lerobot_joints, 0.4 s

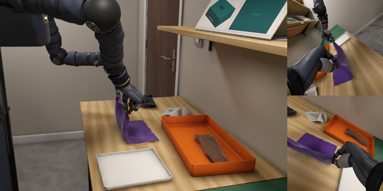R joints 79 44 -124 115 26 -45 109, 430 -126 138, -19 25 -95, 98 3 -19, 0, tips 16 40 125, 17 52 126, 6 45 63, -10 43 56, -22 42 51. L joints 9 28 -22 96 82 -71 -72, 417 101 139, 2 -33 -94, -5 94 -33, 0, tips 14 -40 125, 18 -53 126, 6 -45 63, -10 -43 56, -22 -42 51. Torso joints 873. Base. Camera 265 -1173 520, 20 94 -28, 98 -20 2
{"right_j1.pos": 79.1, "right_j2.pos": 44.2, "right_j3.pos": -124.3, "right_j4.pos": 115.3, "right_j5.pos": 26.2, "right_j6.pos": -45.4, "right_j7.pos": 108.9, "right_grip.pos": 0, "right_thumb_x.pos": 15.5, "right_thumb_y.pos": 40.0, "right_thumb_z.pos": 125.0, "right_index_x.pos": 16.8, "right_index_y.pos": 52.1, "right_index_z.pos": 125.8, "right_middle_x.pos": 6.4, "right_middle_y.pos": 44.7, "right_middle_z.pos": 63.0, "right_ring_x.pos": -10.2, "right_ring_y.pos": 42.8, "right_ring_z.pos": 55.7, "right_little_x.pos": -21.9, "right_little_y.pos": 41.8, "right_little_z.pos": 50.9, "left_j1.pos": 9.0, "left_j2.pos": 28.4, "left_j3.pos": -22.3, "left_j4.pos": 96.4, "left_j5.pos": 82.3, "left_j6.pos": -71.0, "left_j7.pos": -72.1, "left_grip.pos": 0, "left_thumb_x.pos": 14.2, "left_thumb_y.pos": -39.9, "left_thumb_z.pos": 125.2, "left_index_x.pos": 17.6, "left_index_y.pos": -52.7, "left_index_z.pos": 126.1, "left_middle_x.pos": 6.2, "left_middle_y.pos": -44.7, "left_middle_z.pos": 62.7, "left_ring_x.pos": -10.2, "left_ring_y.pos": -43.3, "left_ring_z.pos": 55.8, "left_little_x.pos": -21.9, "left_little_y.pos": -42.0, "left_little_z.pos": 51.0, "t1.pos": 873.2, "forward.pos": 0.0, "left.pos": 0.0, "turn_left.pos": 0.0}

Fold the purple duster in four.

{"right_j1.pos": 80.7, "right_j2.pos": 40.8, "right_j3.pos": -125.8, "right_j4.pos": 109.1, "right_j5.pos": 31.9, "right_j6.pos": -41.1, "right_j7.pos": 106.2, "right_grip.pos": 0, "right_thumb_x.pos": 17.3, "right_thumb_y.pos": 63.3, "right_thumb_z.pos": 115.2, "right_index_x.pos": 20.5, "right_index_y.pos": 31.4, "right_index_z.pos": 116.8, "right_middle_x.pos": 6.4, "right_middle_y.pos": 44.8, "right_middle_z.pos": 63.0, "right_ring_x.pos": -10.2, "right_ring_y.pos": 42.8, "right_ring_z.pos": 55.5, "right_little_x.pos": -21.2, "right_little_y.pos": 41.0, "right_little_z.pos": 51.6, "left_j1.pos": 13.0, "left_j2.pos": 26.7, "left_j3.pos": -23.8, "left_j4.pos": 90.3, "left_j5.pos": 82.5, "left_j6.pos": -72.5, "left_j7.pos": -75.0, "left_grip.pos": 1, "left_thumb_x.pos": 17.7, "left_thumb_y.pos": -63.9, "left_thumb_z.pos": 115.6, "left_index_x.pos": 20.2, "left_index_y.pos": -30.3, "left_index_z.pos": 116.1, "left_middle_x.pos": 6.2, "left_middle_y.pos": -44.5, "left_middle_z.pos": 63.3, "left_ring_x.pos": -10.3, "left_ring_y.pos": -43.6, "left_ring_z.pos": 55.6, "left_little_x.pos": -21.3, "left_little_y.pos": -41.5, "left_little_z.pos": 51.7, "t1.pos": 873.4, "forward.pos": 0.0, "left.pos": 0.0, "turn_left.pos": 0.0}
